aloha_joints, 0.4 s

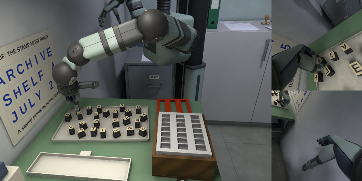R joints 170 41 89 142 80 -41 14, 283 -139 251, 0 0 -100, 100 0 0, 81, tips 13 -10 103, 18 89 104, 3 90 105, -11 90 102. L joints 120 38 41 76 32 -56 -124, 540 232 28, 1 1 -100, 3 100 1, 14, tips 13 -20 104, 13 -58 105, 5 -36 62, -9 -34 56. Torso joints 607. Base. Camera 547 906 425, -30 -83 -47, -93 37 -5
[2.087, 0.668, 0.717, 1.318, 0.551, -0.977, -2.156, 0.18, 0.013, -0.020, 0.104, 0.013, -0.058, 0.105, 0.005, -0.036, 0.062, -0.009, -0.034, 0.056, 2.972, 0.723, 1.548, 2.481, 1.390, -0.718, 0.248, 1.00, 0.013, -0.010, 0.103, 0.018, 0.089, 0.104, 0.003, 0.090, 0.105, -0.011, 0.090, 0.102, 0.607, 0.000, 0.000, 0.000]

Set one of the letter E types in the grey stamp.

[2.081, 0.669, 0.717, 1.309, 0.547, -0.988, -2.157, 0.08, 0.013, -0.026, 0.104, 0.013, -0.053, 0.105, 0.005, -0.036, 0.062, -0.009, -0.034, 0.056, 2.972, 0.723, 1.548, 2.481, 1.390, -0.718, 0.248, 1.00, 0.013, -0.010, 0.103, 0.018, 0.089, 0.104, 0.003, 0.090, 0.105, -0.011, 0.090, 0.102, 0.607, 0.000, 0.000, 0.000]
